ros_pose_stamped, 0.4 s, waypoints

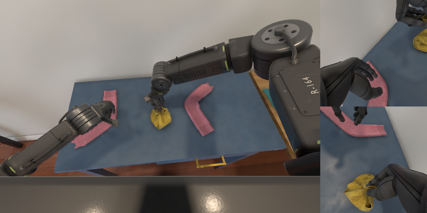R 432 7 209, -38 -29 -88, 66 58 -48, 0, tips 13 31 105, 21 40 105, 2 41 105, -11 39 102, -23 39 92. L 398 204 213, 0 1 -100, -100 1 0, 24, tips 13 -21 104, 18 -57 106, 4 -58 105, -10 -58 102, -23 -60 92. Base. Head 0 60. Camera 120 1 777, 50 0 -87, 0 -100 0
right_pose: {position: {x: 0.4318, y: 0.0073, z: 0.2092}, orientation: {x: -0.400, y: -0.882, z: 0.220, w: 0.116}}
right_gripper: {position: 0.0000}
right_thumb: {thumb_x: 0.0127, thumb_y: 0.0311, thumb_z: 0.1050}
right_index: {index_x: 0.0214, index_y: 0.0405, index_z: 0.1051}
right_middle: {middle_x: 0.0023, middle_y: 0.0413, middle_z: 0.1051}
right_ring: {ring_x: -0.0109, ring_y: 0.0386, ring_z: 0.1024}
right_little: {little_x: -0.0234, little_y: 0.0394, little_z: 0.0918}
left_pose: {position: {x: 0.3981, y: 0.2035, z: 0.2130}, orientation: {x: -0.704, y: 0.711, z: 0.001, w: 0.002}}
left_gripper: {position: 0.0240}
left_thumb: {thumb_x: 0.0128, thumb_y: -0.0210, thumb_z: 0.1043}
left_index: {index_x: 0.0175, index_y: -0.0574, index_z: 0.1058}
left_middle: {middle_x: 0.0035, middle_y: -0.0578, middle_z: 0.1050}
left_ring: {ring_x: -0.0105, ring_y: -0.0578, ring_z: 0.1022}
left_little: {little_x: -0.0232, little_y: -0.0599, little_z: 0.0917}
base: {forward: 0.0000, left: 0.0000, turn_left: 0.000}
head: {pan: -0.002, tilt: 1.049}

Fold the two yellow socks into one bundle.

right_pose: {position: {x: 0.4548, y: 0.0277, z: 0.1729}, orientation: {x: -0.386, y: -0.852, z: 0.312, w: 0.168}}
right_thumb: {thumb_x: 0.0146, thumb_y: 0.0526, thumb_z: 0.0962}
right_index: {index_x: 0.0166, index_y: 0.0304, index_z: 0.1006}
right_middle: {middle_x: 0.0036, middle_y: 0.0370, middle_z: 0.1028}
right_ring: {ring_x: -0.0109, ring_y: 0.0393, ring_z: 0.1023}
right_little: {little_x: -0.0233, little_y: 0.0401, little_z: 0.0917}
left_pose: {position: {x: 0.3982, y: 0.2035, z: 0.2129}, orientation: {x: -0.703, y: 0.711, z: 0.001, w: 0.002}}
left_gripper: {position: 0.0236}
left_thumb: {thumb_x: 0.0128, thumb_y: -0.0212, thumb_z: 0.1040}
left_little: {little_x: -0.0232, little_y: -0.0598, little_z: 0.0917}
